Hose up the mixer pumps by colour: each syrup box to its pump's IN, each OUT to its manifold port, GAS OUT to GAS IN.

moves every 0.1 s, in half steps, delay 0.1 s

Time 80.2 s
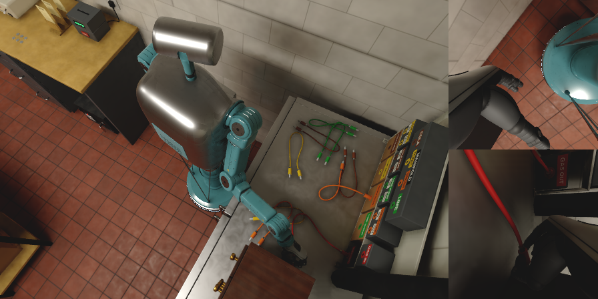C567 R551799247480577439595500469003t518534606i518559608m507543566e493781333 L427906453455566440471425441096t515512623i521394624m504394625e418788454

R502472504
R502490501m500501498
hold
hold
R510474513502490504500
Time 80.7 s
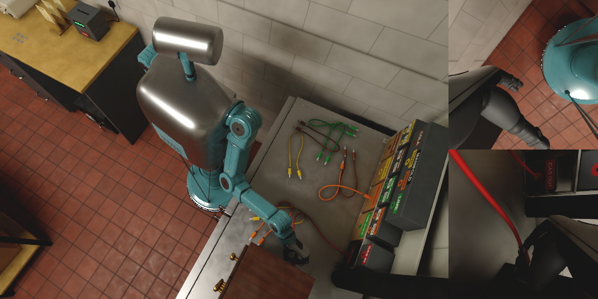C567 R552794248480576439595500469003t517533606i518559608m507544563e493780332 L427906453455566440471425441096t515512623i521394624m504394625e418788454

R519446527504480508500e499484472
R530434540506472509500t501506497i502492496m500501499
R540434550506468509500
R545434557504468511500t501508497i502491495
R548436559506468512500t501509496i502489494
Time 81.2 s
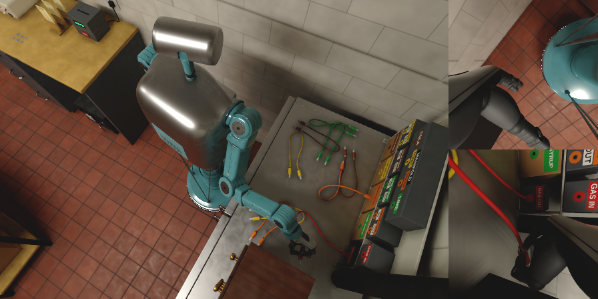C567 R558781256487577438599507487004t518533606i519559608m507545562e493776325 L426906453455566440471425441096t515512623i521394624m504394625e419788454

R550438560505468514500t501511495i502488493
R552442557503468512500t501512494i501487492
R550446550503468512500e547468458
R548452546503468512500t501510495i500489493
R545458537500468513500t501505498i502493496
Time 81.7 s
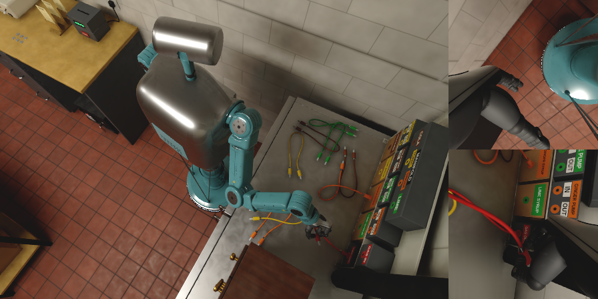C567 R573764272497578438596519520003t517534606i518559608m507545562e504766310 L427906453455566440471425441096t515512623i521394624m504394625e419788454

R541464529500468513500
R537472518500468513500
R532478507499466512500i501493496
R530486497499466512500
R526494489496468512500t501506497i501492495
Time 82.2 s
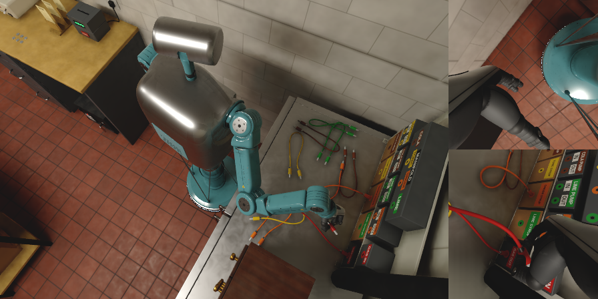C567 R583757277506578438584530545004t518534606i519559608m507545562e511758304 L427906453455566440471425441096t515512623i521394624m504394625e419788454

R520500480496468512500t501508497i502491495
R519504472494468511500t501509496i502489494
R517508465494468511500t501511495i502488492
R517514460493468510500t501512494i501487491
R519516459493468510500t502514493i501486490
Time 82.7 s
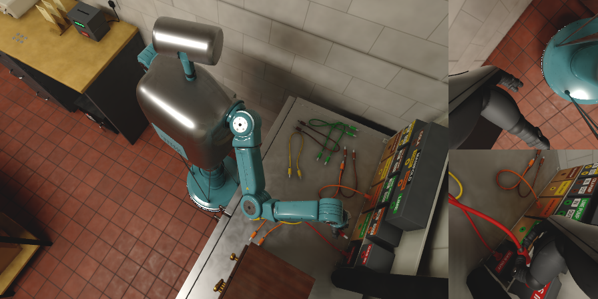C567 R589757270517577438561541568003t517534606i522558608m507545562e515749299 L427906453455566440471425441096t515512623i521394624m504394625e419788454

R521516459492468511500t502509496i498489493
R527516461491472508500t502504499i497493496
R530514467492476507500t502505499
R522508481495486504500t501505498
hold
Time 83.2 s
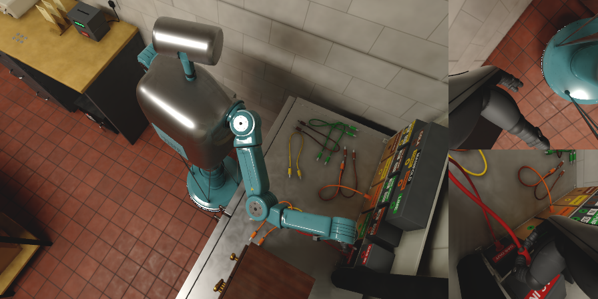C567 R596761260527574439539550578004t518533606i518559608m507545562e521742296 L427906453455566440471425441096t515512623i521394624m504394625e419788454

Ri501493496
hold
hold
R509500492505510506500
R518500486508516513500
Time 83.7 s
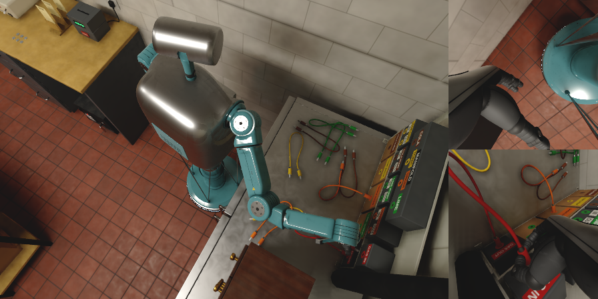C567 R597761260526574439539550577004t518533606i518559608m507545562e522741296 L427906453455566440471425441096t515512623i521394624m504394625e419788454

R521498489504512511500
R516500492
R510500493e516498505
R509498494e518502506
R511498496e518502506
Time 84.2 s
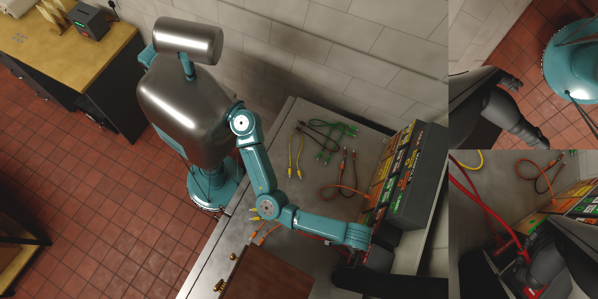C567 R600761257517578439541550576004t518533606i518559608m507545562e529738297 L426906453455566440471425441096t515512623i521394624m504394625e418788454

R509500494i502492495e515502506 Le502500501
Rt500507497i502491494
R505500496t500509496i502489493
Rt500510496i502488493
Rt501512495i503487492
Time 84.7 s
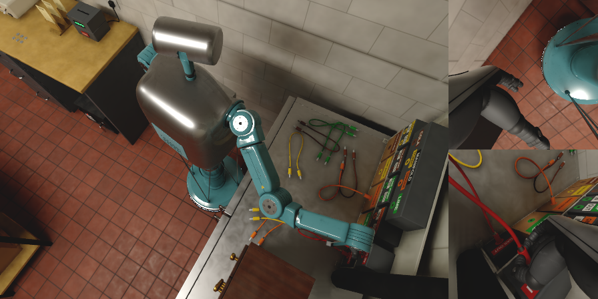C567 R601761257517578439541550576004t518534606i518559607m507545562e531738298 L427906453455566440470425441096t515512623i521394624m504394625e418788454

Rt501513494i503485491
R505500496t501516492i504483489m500500501
R509500494t502521488i505479485
R512498491i505478484
R514498491t502522488
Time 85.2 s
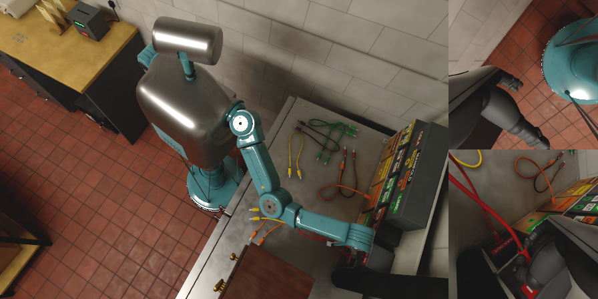C567 R602761257517578439541550576003t518534605i518559607m507545563e531738298 L426906453455566440470425441096t515512623i521394624m504394625e418788454

R516496492i505477483
R520494490
R524496488
R524496488t502521487i504477485
R523496490
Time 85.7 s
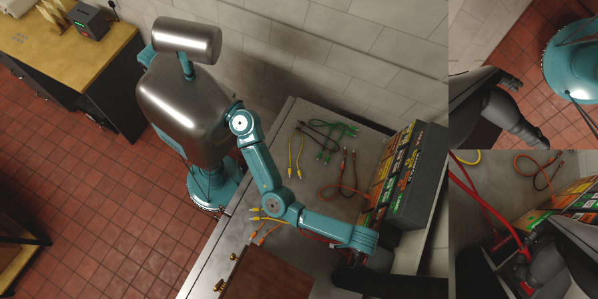C567 R604761255517578440541550576002t519536605i519559607m507545563e534735298 L426906453455566440470425441096t515512623i521394624m504394625e418788454

R520494493
hold
hold
hold
R508498496t500511494i502487493
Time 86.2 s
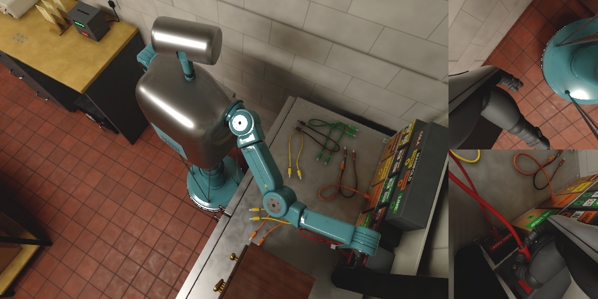C567 R604761255517578440541550576001t520536604i519560608m507545563e535735298 L426906453455566440470425441096t515512623i521394624m504394625e418788454

R500500500500500500500t499500500i500499500
R498500499t500499500i499500500
R498498499t500499500i498501500
R497490508502502501500t500498500i499501499
R491478518t500497501i500501499
